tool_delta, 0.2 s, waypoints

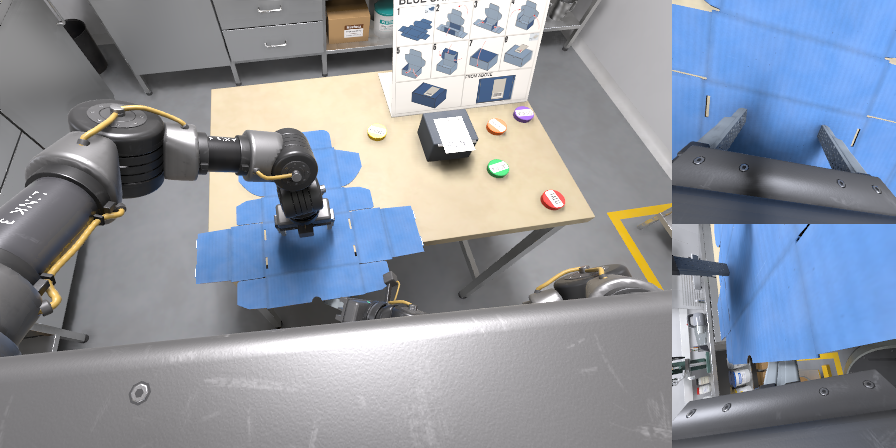R -12 757 190, -71 57 41, 66 74 11, 0. L -71 714 355, -3 98 17, 99 0 16, 100. Base. Head -6 63. Camera 1580, 0 89 45, 100 0 0

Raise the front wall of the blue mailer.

R519471480500500500501 L499503508500500500501 B500500500
